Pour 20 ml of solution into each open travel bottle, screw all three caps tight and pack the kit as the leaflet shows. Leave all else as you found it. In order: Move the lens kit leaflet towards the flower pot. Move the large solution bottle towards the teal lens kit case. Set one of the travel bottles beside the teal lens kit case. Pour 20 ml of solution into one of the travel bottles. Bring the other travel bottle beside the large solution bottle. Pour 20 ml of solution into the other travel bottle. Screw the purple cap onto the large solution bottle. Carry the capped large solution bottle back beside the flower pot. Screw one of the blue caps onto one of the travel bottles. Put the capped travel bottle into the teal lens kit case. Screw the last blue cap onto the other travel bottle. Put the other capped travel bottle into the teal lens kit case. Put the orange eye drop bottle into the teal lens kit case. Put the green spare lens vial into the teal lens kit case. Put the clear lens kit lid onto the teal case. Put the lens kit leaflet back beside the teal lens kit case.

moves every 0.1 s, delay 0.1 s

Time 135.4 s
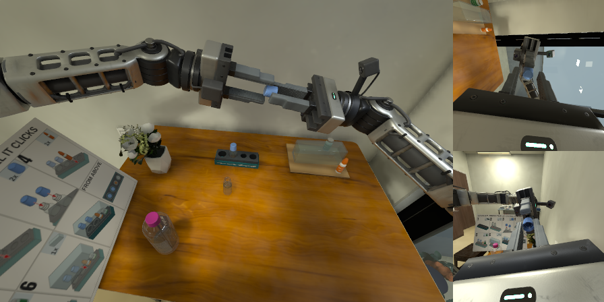C545 R521541334402480506511475596021e607568268 L521540334598521494519406473038e407527299

L501500500
L500500500500500500463
hold
hold
hold
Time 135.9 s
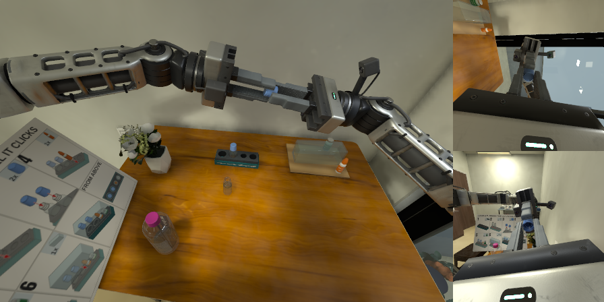C545 R522540334402480506511475596021e607568268 L522540334598521494519406473022e407527299

hold
hold
R500500500500500500515
hold
hold
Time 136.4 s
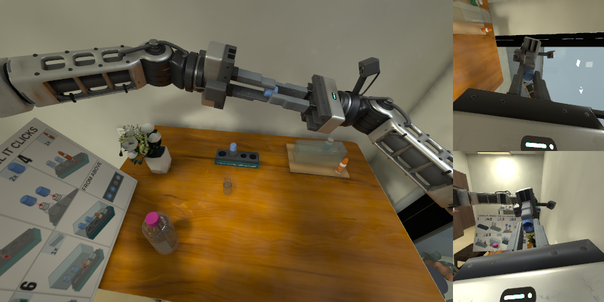C545 R522540334402479506511475596036e607568268 L522540334598521494519406473021e407527299

hold
hold
hold
R508503499 L492500501499500501500
R515510499499500499503 L485501501495499504500
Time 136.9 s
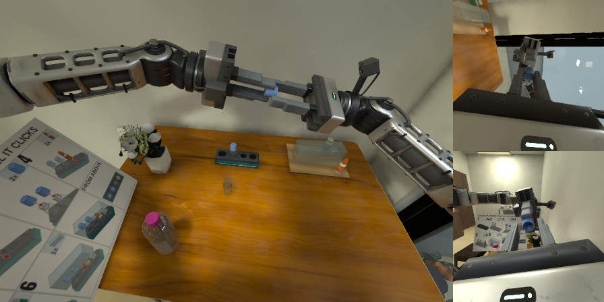C545 R522541334402479506511475596036e607568268 L522540334598521494519406473021e406527299

R507529499497499495500e506500495 L486513500484495514500
R495549499495498491503e501503498 L490528499473490524500
R489560499494498489500e496506500 L493535499468484530500
R487563499493498489503 L493537499468479532500
R487563499493497488500 L491539500470475532500e542441497
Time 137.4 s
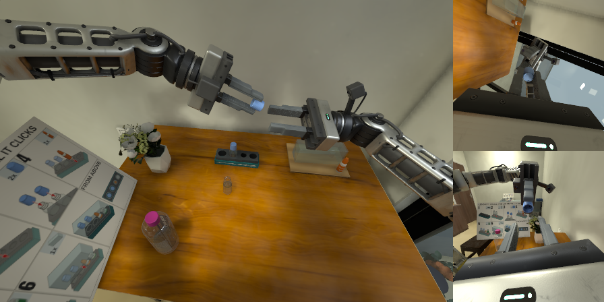C545 R522562334400493504506481598045e607570266 L516552334585553496553417518021e412504297

R488562499493497488503 L490540500473472532500e552447495
R488562499493498488500 L488543500476469532500e553463497
R488562498493498488503 L486547499480467530500e549483502
R488560499494498488500 L484552498484466529500e547496505
R489555499495498489500 L484555497488466528500e547506508
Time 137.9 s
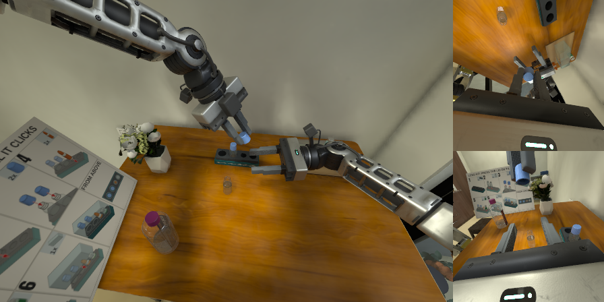C545 R515597333401515499498494600051e599574270 L509575333543590499555475579021e439488298

R492541499496498492500 L484555497492466526500e546514509
R495526499497499494500 L484552497495468524500e541520509
R498512500 L488539497498476518500e530520507
L493524498500485511500e518514504
R500500500 L496511499500492505500e508507502
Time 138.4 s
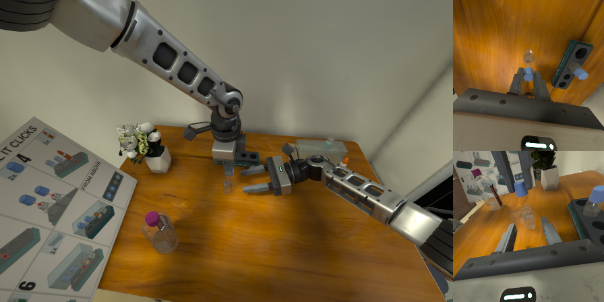C545 R512613332403526495495500600051e594576273 L501601332503600500511500599021e457497302

hold
hold
hold
R490502499
R480505498
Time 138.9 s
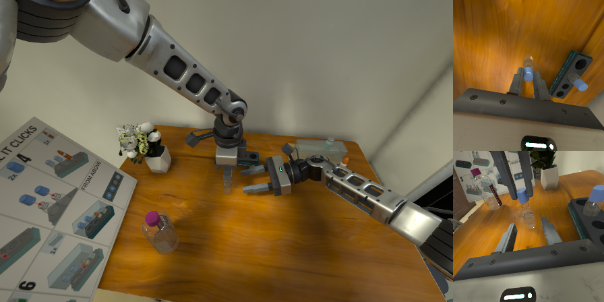C545 R512613333404526496495500600051e594577273 L501603332500600500506500600021e458498302

R474507498
R474507499
R479506499
R486504499
R493502500
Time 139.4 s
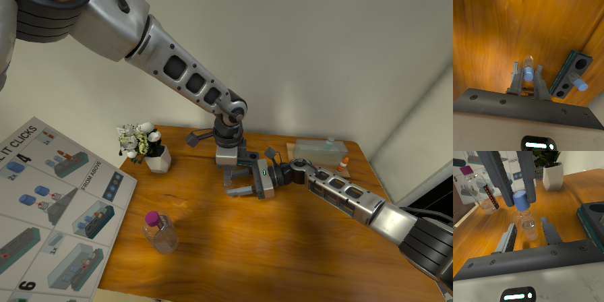C545 R499616331404526495495500600051e587580275 L501603332500600500506500600021e458498302

hold
hold
R500499500500500500460
R500499500500500500460
R500500500500500500466
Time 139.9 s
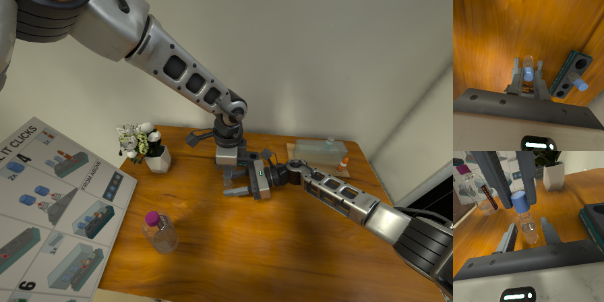C545 R498616331404526495495500600026e586580275 L501603332500600500506500600021e458498302

hold
hold
hold
L500501500500498500500
L500502500500494500500e499502501
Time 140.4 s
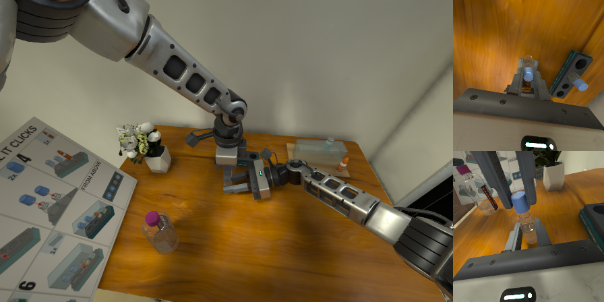C545 R498616331404526495495500600026e586580275 L501603332500600500506500600021e458498302

L500503500500490500500e496504502
L500503500500485500500
L500504499500483500500
L500504500500485500500
L500505500500490500500
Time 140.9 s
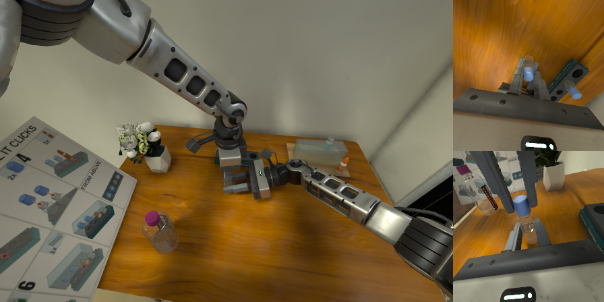C545 R498616331404526495495500600026e586580275 L501604332500600500482500598021e459499302

L500505500500495500500
L500505499500498500500
L500505500
L500504500
L500503500e497503502
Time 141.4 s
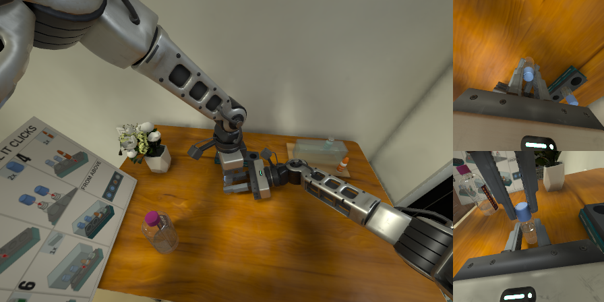C545 R498616331404526495495500600026e586580275 L501607332500600500475500597021e460500303

hold
hold
hold
L500501500500521500500
L500501500500543500500e480514509
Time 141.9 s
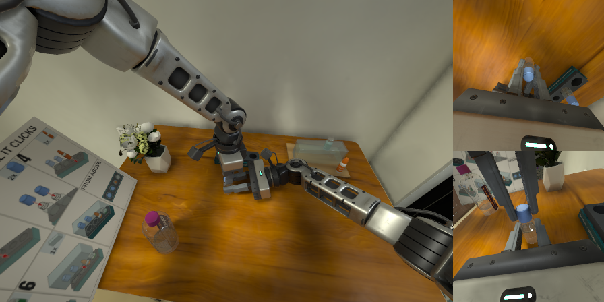C545 R498616332404526495495500600026e586580275 L501607332500600500478500598021e458501304

L500502500500551500500e468526513
L500502501500552500500e465534513
L500501502500552500500
R500500500 L500501502500551499500
L501501502500551499500
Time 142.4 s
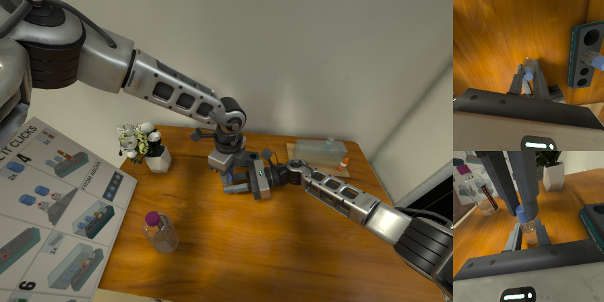C545 R498616332404526496495500600026e586580275 L501608332500600500567501574021e445513308

L501501502501552500500
L501501502501552500500
L501501502500551499500
L501501502500551499500
L501501501501552499500
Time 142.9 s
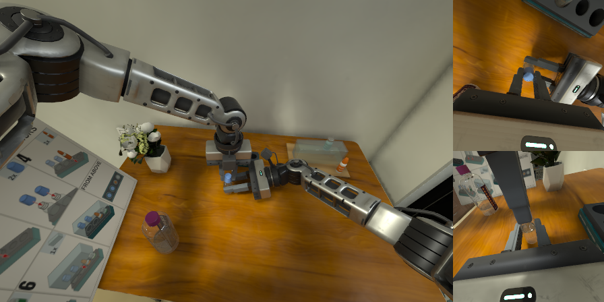C545 R498616332404526496496500600026e586580275 L501608332500600499599500487021e442518309

L502501501501552499500
L502501501500551500500
L502501501500551500500
L501501500500552499500e497503500
L501501500500552499500
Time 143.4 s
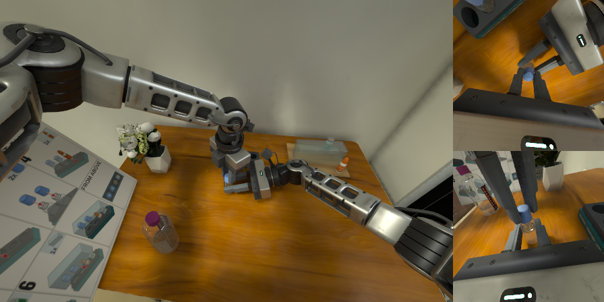C545 R498616332403526496496500600026e587580275 L501608332499600500545500411021e441521309

L501501500500551499500
L501501500500551499500
L501501499500552500500
L501501499500552500500
L501501499500552499500e498502500
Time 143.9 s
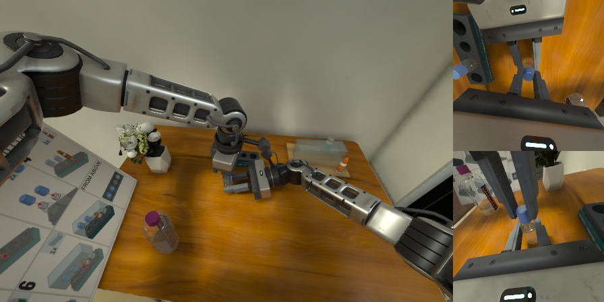C545 R498616332404526496495500600026e587580275 L501608332499600500452500412021e440524310

L501501499500551500500
L500501499500551500500
L500501499499552500500
L500502499499552500500
L500502500500551500500
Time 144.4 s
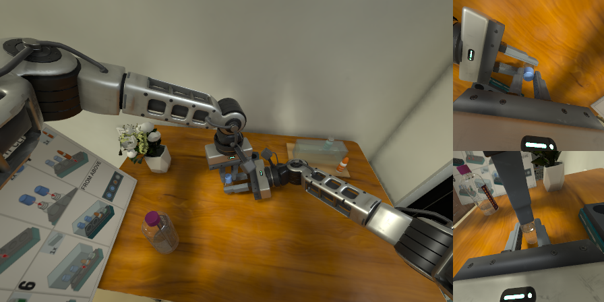C545 R498616331404526495495500600026e587580275 L501608331500600500400500491021e438525310

L500501500500551500500e499502500
L499501500500551500500
L499502500500548500500
L500501500500530500500
L500501500
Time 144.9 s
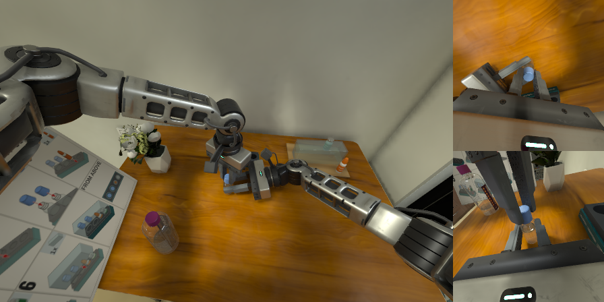C545 R498616331404526495495500600026e586580275 L501608331500600500431500573021e437527310

hold
L500501500500500500500
hold
hold
L500501500500500500510
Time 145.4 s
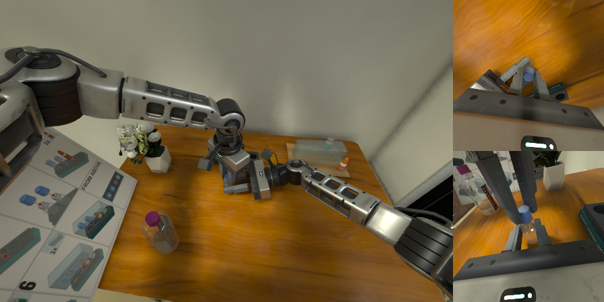C545 R498616331404526495495500600026e586580275 L501608331500600500434500575021e437527310

hold
hold
hold
L500500500500496500500
L500500500500480500500
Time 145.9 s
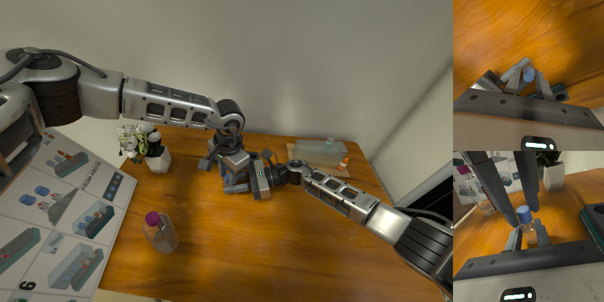C545 R498616331404526495495500600026e586580275 L501609331500600500434500575031e437527310

L501500500500463500500e503495500
L501500500500455500500
L501499500500453500500
L501499500500452500500
L501500500500453500500
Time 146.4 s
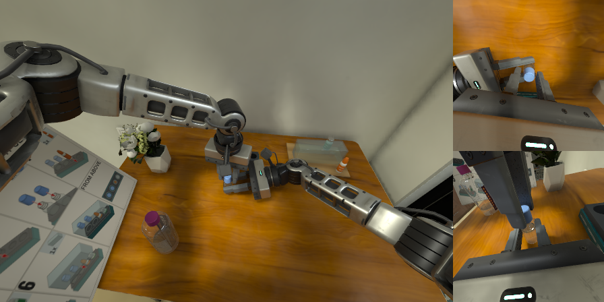C545 R498616331404526495495500600026e587579275 L501608331500600500401500511031e439525310

L500500500500453500500
L500500501500453500500
L501500501500453500500e504495500
L501500501500456500500
L500500500500473500500
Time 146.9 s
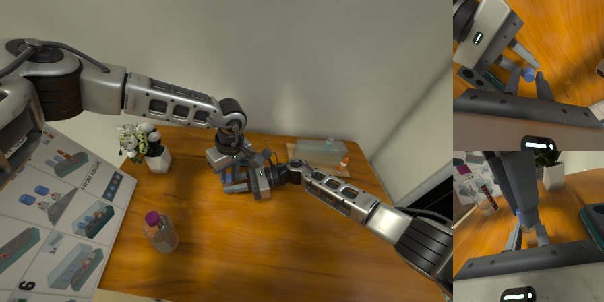C545 R498616331404526495495500600026e586580275 L502608332500600500428500430031e440524310

L500500500500491500500
L500500500
hold
L500500499500500500469
hold
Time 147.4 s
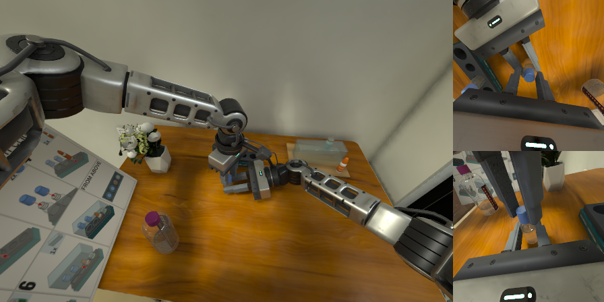C545 R498616331404526495495500600026e586580275 L502608332500600500440500420031e440523310

hold
hold
L500500501500503500500
L500500501500519500500
L500500500500535500500
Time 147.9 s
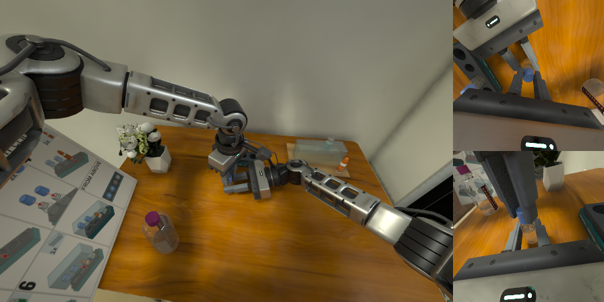C545 R498616332404526496496500600026e586580275 L501608331499600500436499423022e440524310

L500500500500543499500
L500500500500545499500
L500500500501545500500
L500500500501545500500e500499500
L500500500500545500500
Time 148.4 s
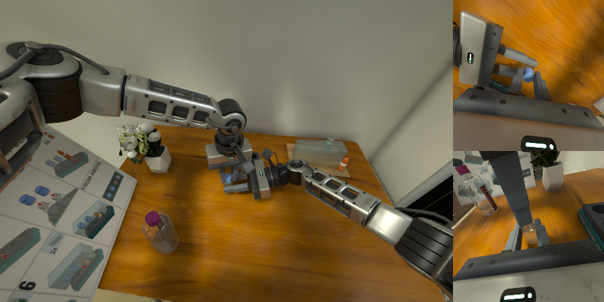C545 R498616332403526496496500600026e587580275 L501608331500600500400500491022e439525310

L500501500500546500500
L500501500500545499500
L500501500500542499500
L500501500500527500500
hold
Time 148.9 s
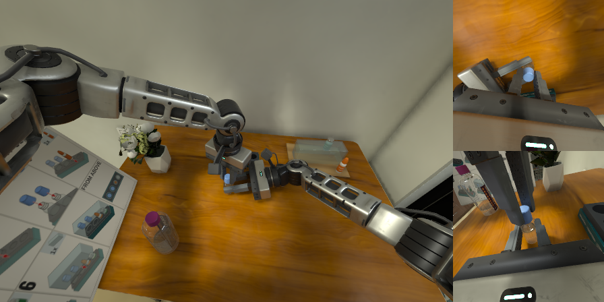C545 R498616331404526496496500600026e587580275 L501609331500600500423500564022e438527310

hold
hold
R500500500500500500520
L500500500500501500500
hold
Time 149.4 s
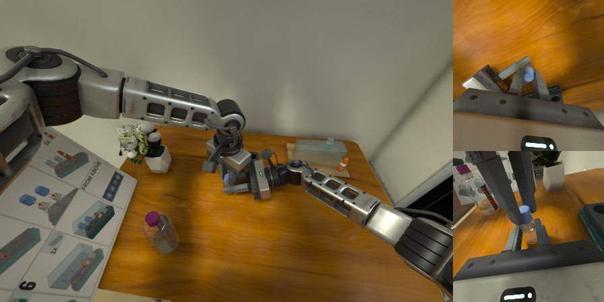C545 R498616331404526496496500600047e587580275 L501609331500600501425500567022e438527310

hold
hold
hold
R508498501
R519495501
